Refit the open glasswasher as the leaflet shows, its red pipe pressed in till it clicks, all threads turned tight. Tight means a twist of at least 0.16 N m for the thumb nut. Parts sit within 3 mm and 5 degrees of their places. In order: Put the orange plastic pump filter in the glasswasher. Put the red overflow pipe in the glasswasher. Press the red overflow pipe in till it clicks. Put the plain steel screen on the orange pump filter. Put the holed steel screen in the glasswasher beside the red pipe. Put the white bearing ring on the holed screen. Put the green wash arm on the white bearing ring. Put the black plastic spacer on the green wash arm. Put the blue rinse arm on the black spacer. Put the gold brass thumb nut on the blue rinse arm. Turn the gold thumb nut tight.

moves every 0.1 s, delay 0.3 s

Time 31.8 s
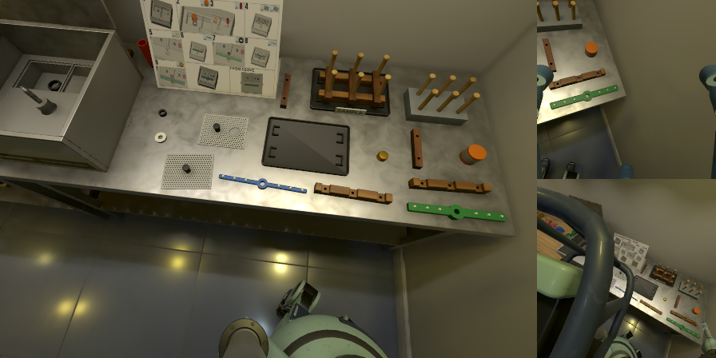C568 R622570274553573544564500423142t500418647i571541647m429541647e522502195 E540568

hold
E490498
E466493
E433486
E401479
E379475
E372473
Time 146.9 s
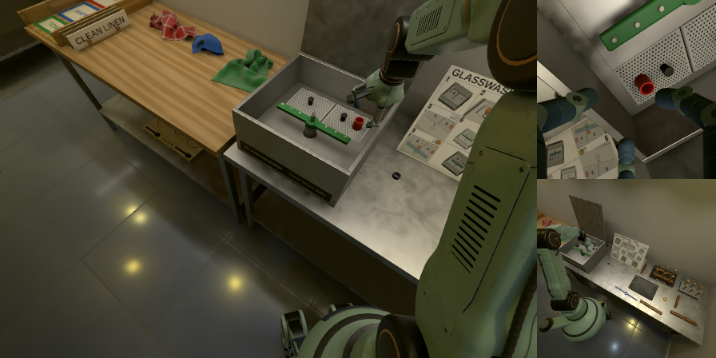C558 R573626384508596528506472596062t500461646i533520647m466519646e555518293 E492558

R537518485488486501500
R533529487490488502500
R527541488492490503500
R521547491494492503500
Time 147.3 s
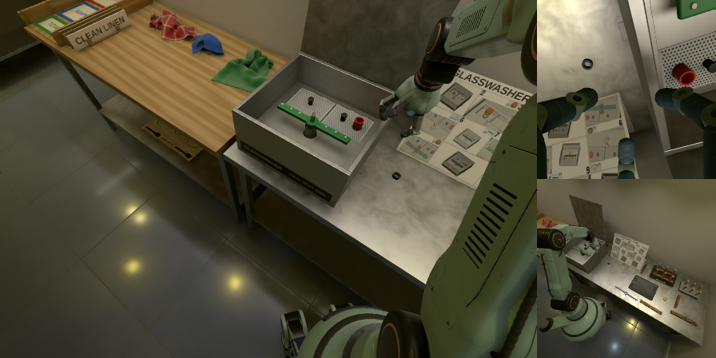C558 R591629376507599515484487598062t500461646i533520647m466519646e563521297 E492558

R517550494496494502500
R513551495497495501500
R510548495497496501500
R507538497
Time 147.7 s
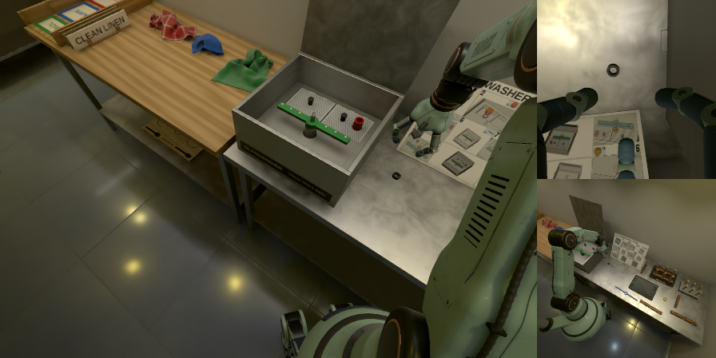C558 R602647371501600504470497595062t500461646i533520647m466519646e572532307 E492558

R504528499499499500500
R501514499
hold
hold
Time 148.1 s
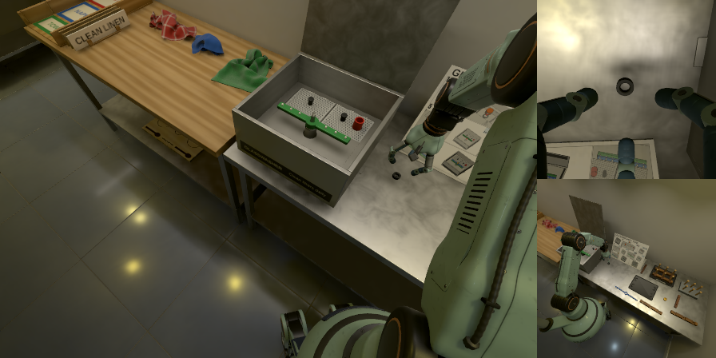C558 R606666368499600500465500594062t500461646i533520647m466519646e577542314 E492558

R500510501501500499500t500505500i496497500m504498500
R499521502t500510500
R499525502t500504500i496497500
R500523501t500504500i496497500m504498500
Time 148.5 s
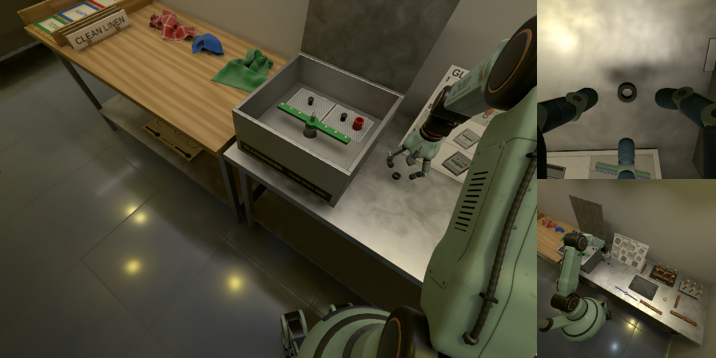C558 R606668369500600500465500594062t500461646i533520647m466519646e578544315 E492558

R501518500t500502500i496497500m504498500
R500512500m504498500
R500507500t500503499i496498498m504498499
R500502500t500512496i484491494m515491494
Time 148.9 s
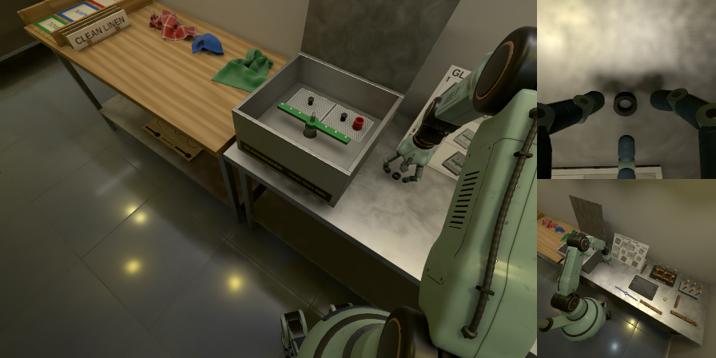C558 R606679369500600500465500594049t500468646i528516647m471517646e579550318 E492558

Rt500520493i476487489m523487489
Rt500519493i478487489m522487489
Rt500490504i511507505m490506505
Rt500487504i514508506m487508506
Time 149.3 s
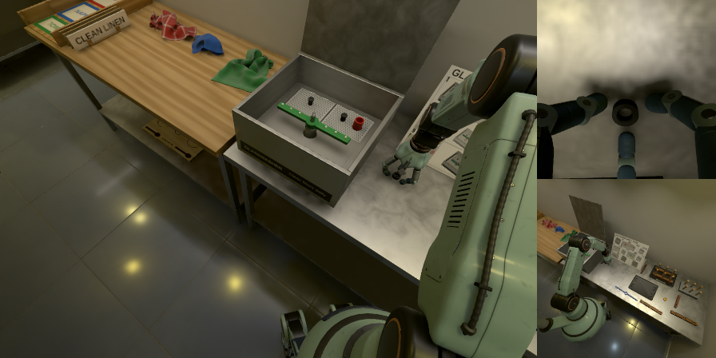C558 R606681369500600500465500594029t500476644i519511643m481511643e579551319 E492558

R500502500t500486504i516509506m485509506
R500504500i508504502m493504502
Ri505503501
Ri504503501
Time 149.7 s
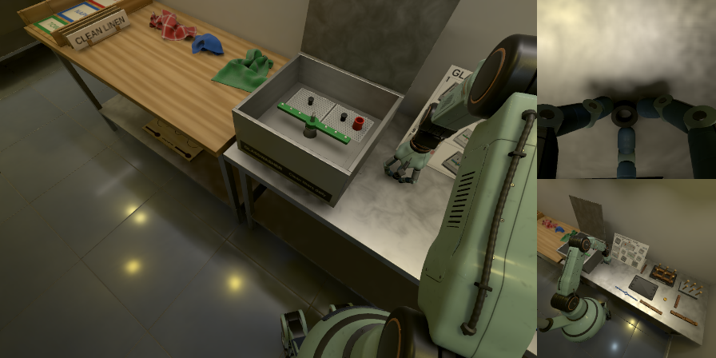C558 R606681369500600501465500594037t500473646i522513646m477514646e579551319 E492558

hold
R500505499
Rt500502501i498499501m502499501
R500504499t500511500i491495500m510494500
R500503499t500512500i490494500
Rt500506499i496498499m503498499
Rt500506498i492495497m508495497
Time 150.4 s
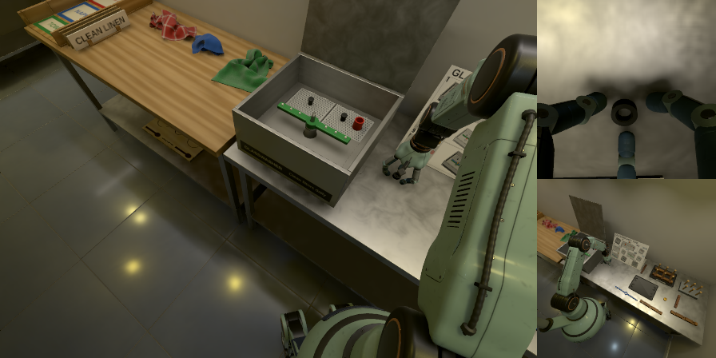C558 R606681369500600500465500594043t500471647i525515647m475515647e579551319 E492558

Rt500510496i487492494m513492494
Rt500512495i485491493m516491493
Rm514493493
Rm513493493
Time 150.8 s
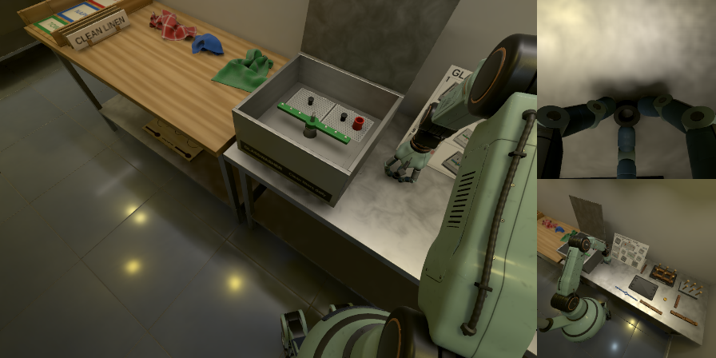C558 R606681369500600500465500594022t500481646i517510645m483510646e579551319 E492558

hold
hold
R499488501
R497473501501500500500
R493459502502500499500
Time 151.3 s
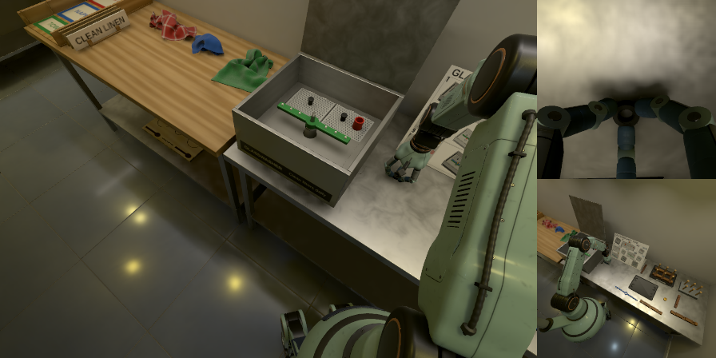C558 R606681369500600500465500594020t500482645i516509645m485509645e579551319 E492558

R490451503503500499500
R488448504503500499500
R486447504503500498500
R485448505503500498500
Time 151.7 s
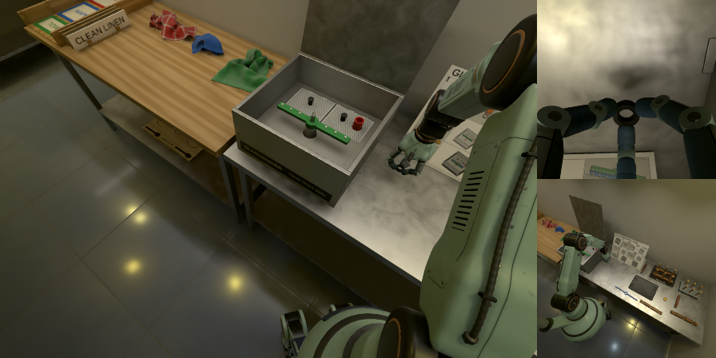C558 R603665370501600503465497594020t500482645i516509645m485509645e575540313 E492558

R483449506504500498500
R478452509506500497500
R471458511507500496500
R464467514510500496500
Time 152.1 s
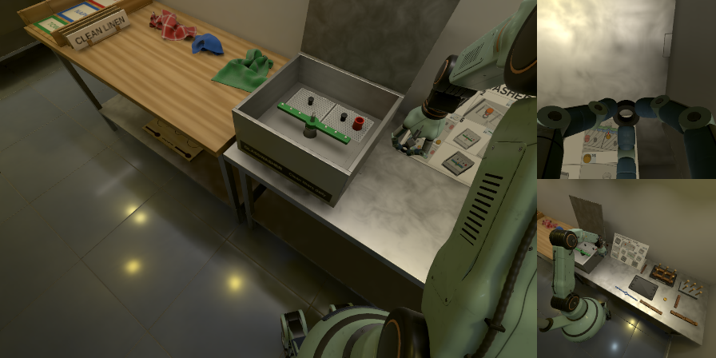C558 R597642373505599509465493593020t500482645i516509645m485509645e567526302 E492558

R457475517513500497500
R453486519514500499500
R451494521512499501500
R451498522503499504500
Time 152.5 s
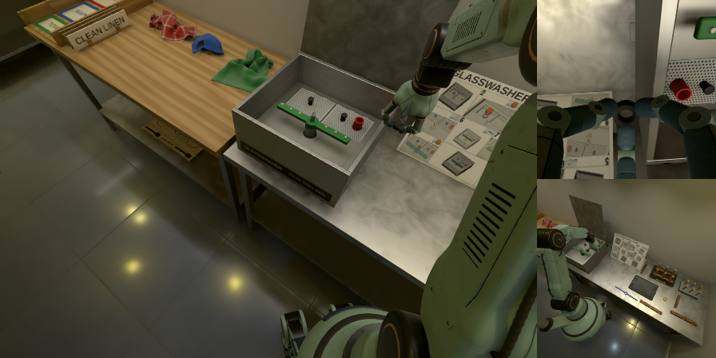C558 R582626379510597524464481591020t500482645i516509645m485509645e557517293 E492558

R451499523493499506500
R450501524487499506500
R450502524485499506500
R451503523485499504500
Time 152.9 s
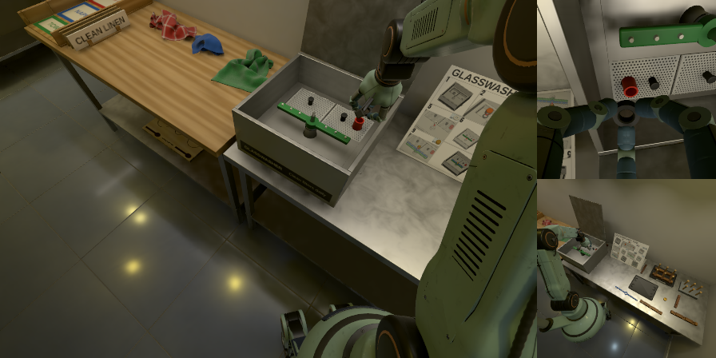C558 R560624389506596529464475590020t500482645i516509645m485509645e550519296 E492558

R455505522487499502500
R465509517490499501500
R477511511493500501500
R489507505
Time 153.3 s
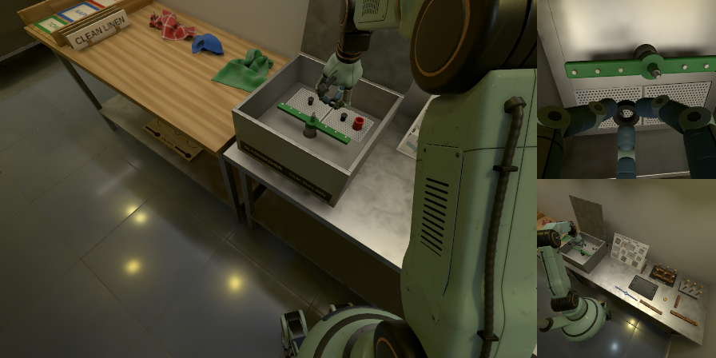C558 R539626398501600507464494593020t500482645i516509645m485509645e544533311 E492558

hold
R500499500
hold
R501501501
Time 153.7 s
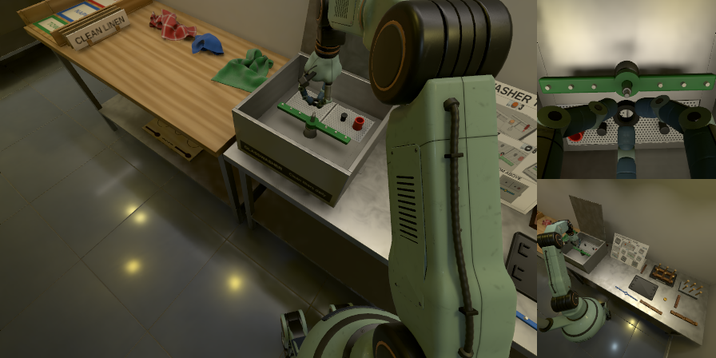C558 R532629401500600501464499593020t500482645i516509645m485509645e541540317 E492558

R501508502
R501516503499500500500
R501523502
R501526501
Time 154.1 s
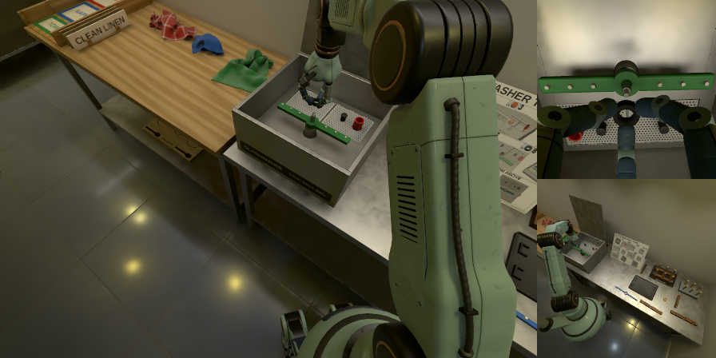C558 R532630401500600501464499593020t500482645i516509645m485509645e541540317 E492558

R500525500
R500522500
R500519500
R500516500
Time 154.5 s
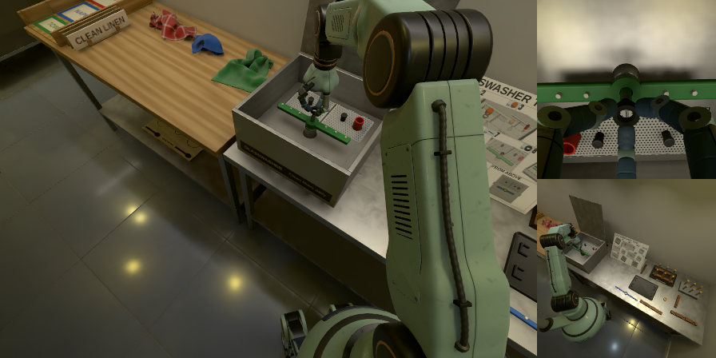C558 R533641401500600500464500593020t500482645i516509645m485509645e541545320 E492558

R500510501
hold
hold
R500499501t500508497i490495496m509494496
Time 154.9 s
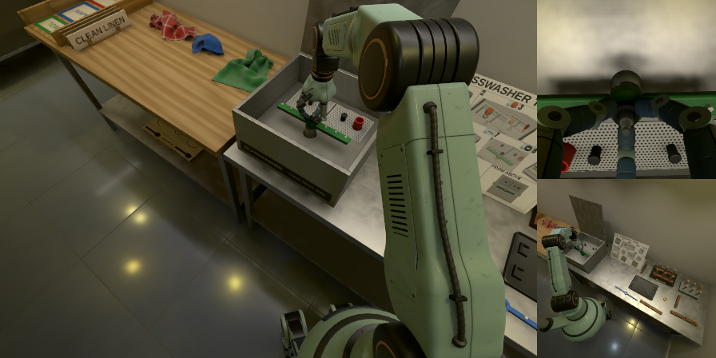C558 R532647401500600500464500593020t500481646i516508645m485508645e541548322 E492558

Rt500503499i496498499m503498499
Rt500499500i501500500m499501500
Rt500497500i503502500m497502500
Rt500496500i504503500m496503500
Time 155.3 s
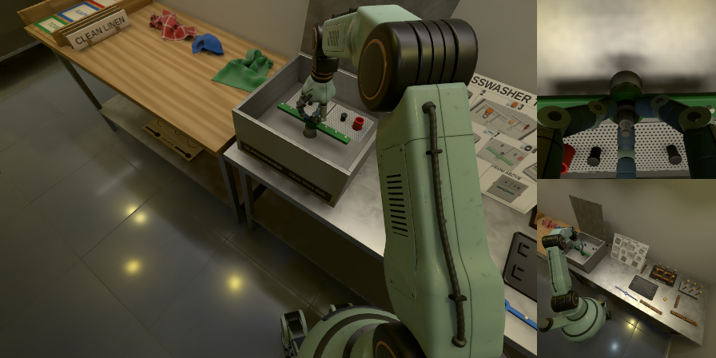C558 R532647401500600500464500593021t500481646i516508646m485508646e541547322 E492558

Rt500493500i506505500m493504500
Rt500497500i503502500m497502501
R502491499t500489500i510506500m489507501
R504478498501500500500
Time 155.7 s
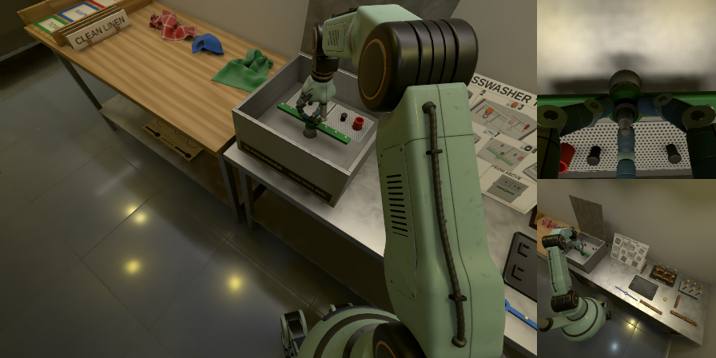C558 R532647402500600500464500593030t500476646i520511646m481511646e541547322 E492558

R511466494504502500500
R522461489506504500500
R533464484509506500500
R540474479512508500500
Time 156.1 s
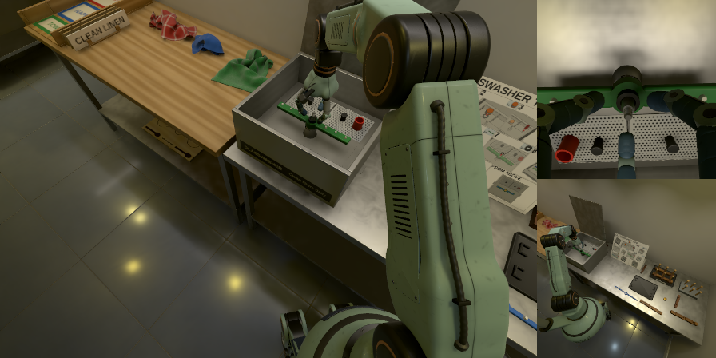C558 R535639400500600503465497594052t500466646i529516646m471517647e542541318 E492558

R544481476514509499500
R545485474514509497500i500501500
R544488473513510497500
R544490471513510497500
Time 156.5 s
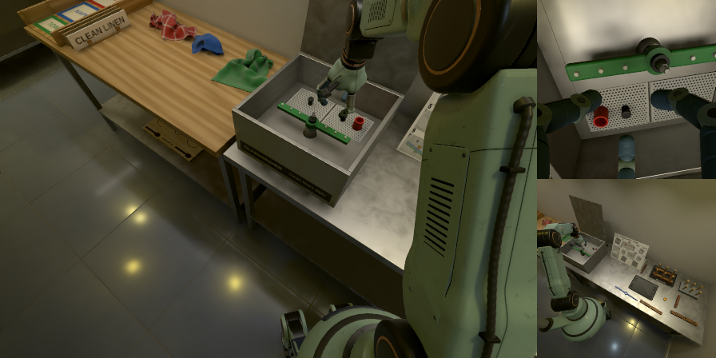C558 R552626393501598521476480595054t500465646i530517646m470518647e549524302 E492558

R544496470514510496500
R544503468514510495500
R541510468509510496500
R539514468504510497500
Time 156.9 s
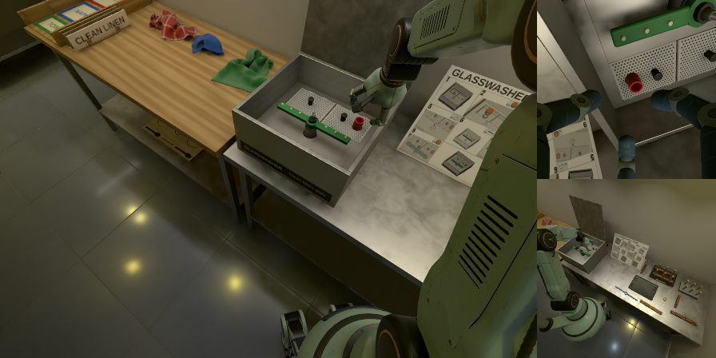C558 R571621381510591540488461591054t500465646i530518646m470518647e552513285 E492558

R540516467499510498500
R539516467495510499500
R538516465494510499500
R537516464494510500500
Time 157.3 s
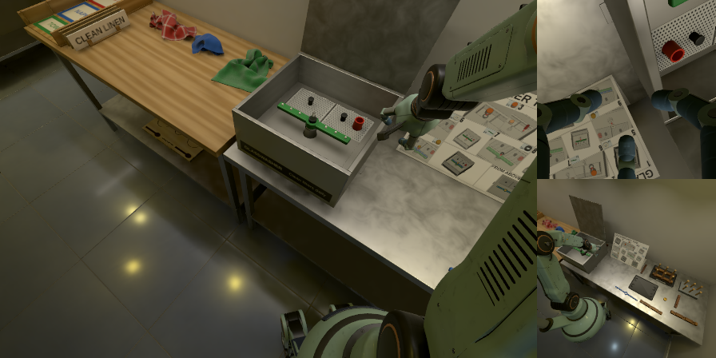C558 R589627367520587545500454589054t500465646i530518646m470518647e555510279 E492558

R536517463494509500500
R535517463493509500500
R534516461493510500500
R532515460494510501500
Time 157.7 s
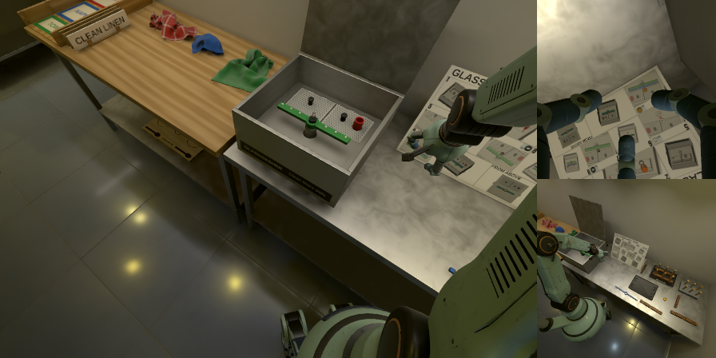C558 R605634351526590535513461591054t500465646i530518646m470518647e560511280 E492558

R531516459494510501500
R531517458494510501500
R529516457494510502500
R527516457494509502500
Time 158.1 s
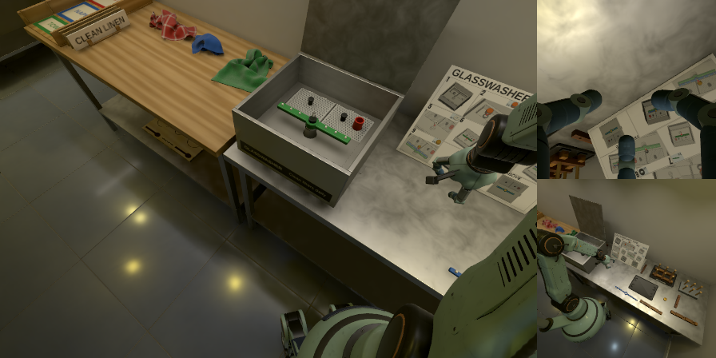C558 R620641333529593522527470592054t500465646i530518646m470518647e567512280 E492558

R527516456495509502500
R526516455495509503500
R524516455496509503500
R522516454497509504500
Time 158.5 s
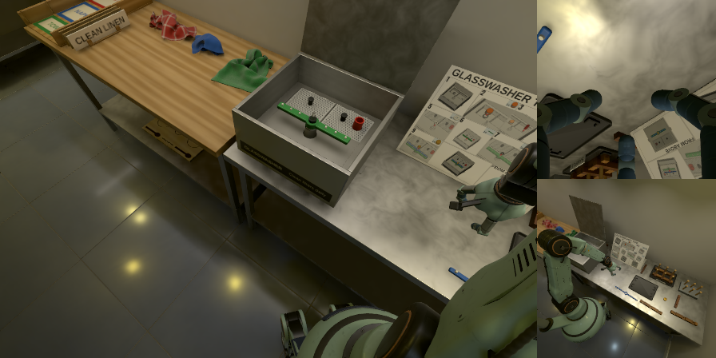C558 R632649314528595511540478589054t500465646i530518646m470518647e576515280 E492558

R520516454497509507500
R520516453498508510500
R519517454499508512500
R517518455500507513500
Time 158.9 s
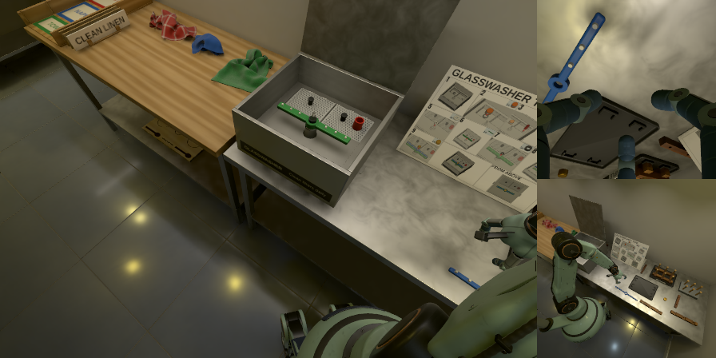C558 R641656293521598503553486584054t500465646i530518646m470518647e588518277 E492558

R513519464500506511500
R508518476499504507500
R504512488499502503500
R501505496499501501500
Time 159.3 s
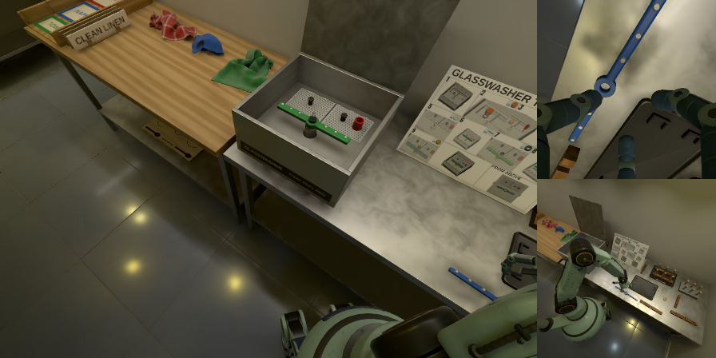C558 R648664274503600501563497577054t500465646i530518646m470518647e603525270 E492558

hold
hold
R498512500
R497523499
